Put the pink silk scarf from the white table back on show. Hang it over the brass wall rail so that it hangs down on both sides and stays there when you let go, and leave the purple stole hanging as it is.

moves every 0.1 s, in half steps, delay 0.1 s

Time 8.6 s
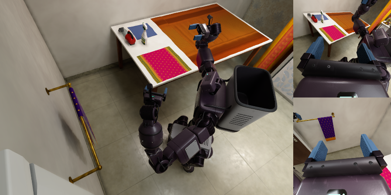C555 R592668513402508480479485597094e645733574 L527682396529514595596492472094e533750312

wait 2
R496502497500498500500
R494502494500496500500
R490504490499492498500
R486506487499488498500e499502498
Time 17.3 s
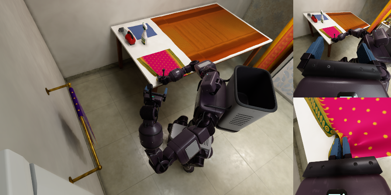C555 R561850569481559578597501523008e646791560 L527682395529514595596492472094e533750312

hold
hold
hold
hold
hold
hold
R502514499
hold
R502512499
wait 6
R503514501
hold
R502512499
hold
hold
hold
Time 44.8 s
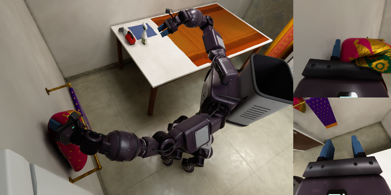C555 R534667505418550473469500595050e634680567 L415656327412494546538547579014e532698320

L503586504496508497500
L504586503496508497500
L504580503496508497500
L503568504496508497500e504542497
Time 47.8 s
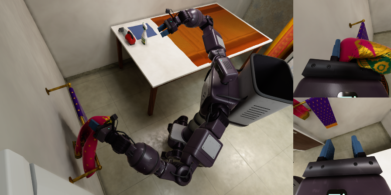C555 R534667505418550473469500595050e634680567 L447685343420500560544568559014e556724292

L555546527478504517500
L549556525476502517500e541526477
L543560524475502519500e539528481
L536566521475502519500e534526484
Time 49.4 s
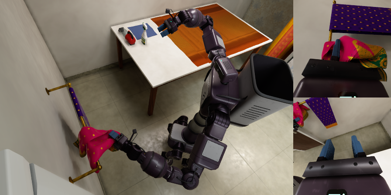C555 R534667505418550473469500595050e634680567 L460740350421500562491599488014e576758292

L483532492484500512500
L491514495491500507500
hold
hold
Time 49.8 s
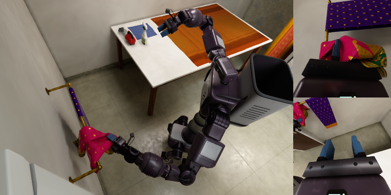C555 R534667505418550473469500595050e634680567 L457745348421500562483596479014e575765298

hold
hold
L500502500
hold
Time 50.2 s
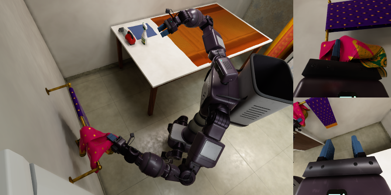C555 R534667505418550473469500595050e634680567 L457745348421500562483596479014e575765298

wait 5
L500500500500500500540
L500500500500500500540
L500500500500500500540
L500500500500500500540
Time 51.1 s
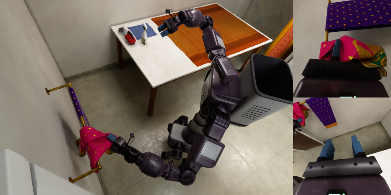C555 R534667505418550473469500595050e634680567 L457745348421500561483596479014e575765298

L500500500500500500540
L500500500500500500540
hold
hold
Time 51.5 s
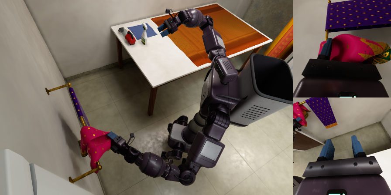C555 R534667505418550473469500595050e634680567 L457745348421500561483596479054e575765298

hold
hold
hold
hold
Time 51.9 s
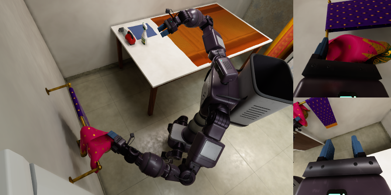C555 R534667505418550473469500595050e634680567 L457745348421500561483596479070e575765298

hold
hold
hold
hold
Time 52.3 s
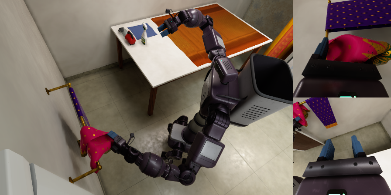C555 R534667505418550473469500595050e634680567 L457745348421500561483596479070e575765298

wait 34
L504502497
L512508485
L522516473502500498500
L527522465503500496500
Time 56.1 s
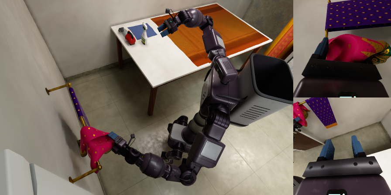C555 R534667505418550473469500595050e634680567 L458746347421500561483596479070e576766298

L529522464503500496500
L533522464504500497500
L537522463507500495500
L542518459509500493500
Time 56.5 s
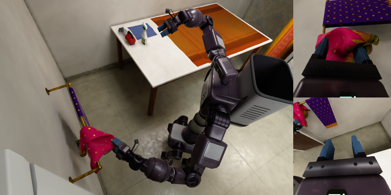C555 R534667505418550473469500595050e634680567 L465751339421500561486597482070e584769296

L548516458513500492500
L558516461515500490500
L569514469518500488500
L583508485520500485500
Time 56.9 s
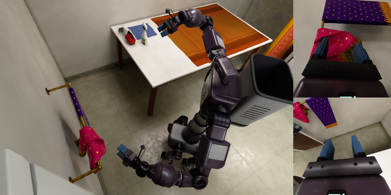C555 R534667505418550473469500595050e634680567 L476754331421500561493599491070e595772294

L591504500522500483500
L593500510522500483500
L585500513520500485500
L565500513516502488500
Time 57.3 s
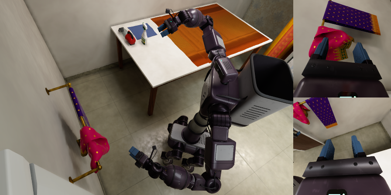C555 R534667505418550473469500595050e634680567 L494755331421500561505600506070e613771289

L541500509511502491500
L518500504
hold
L500500500
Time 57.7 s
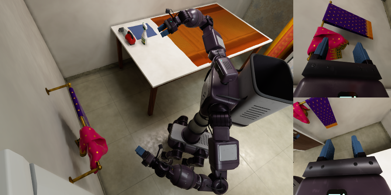C555 R534667505418550473469500595050e634680567 L502755332421500562510599513070e622769287

hold
hold
hold
hold
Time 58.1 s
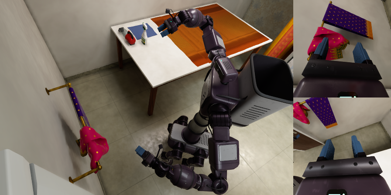C555 R534667505418550473469500595050e634680567 L502755332421500562510599513070e622769287

hold
hold
hold
hold
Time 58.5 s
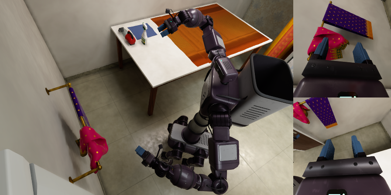C555 R534667505418550473469500595050e634680567 L502755332421500562510599513070e622769287

hold
hold
hold
hold
